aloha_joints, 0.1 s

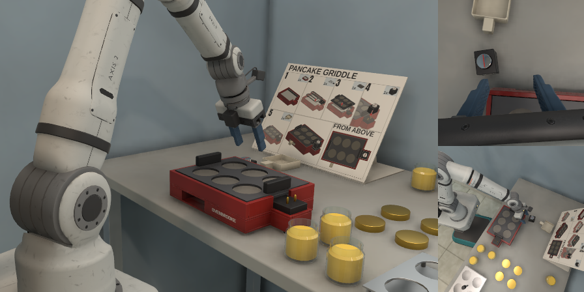R joints -7 20 108 -12 27 22, 639 48 108, 43 -5 -90, -10 -100 1, 62. Torso joints 353. Base. Camera -349 -590 414, 78 57 -26, 60 -80 2
[-0.121, 0.346, 1.887, -0.215, 0.478, 0.385, 0.56, 0.353, 0.000, 0.000, 0.000]

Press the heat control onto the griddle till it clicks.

[-0.170, 0.428, 1.790, -0.215, 0.487, 0.399, 0.56, 0.353, 0.000, 0.000, 0.000]
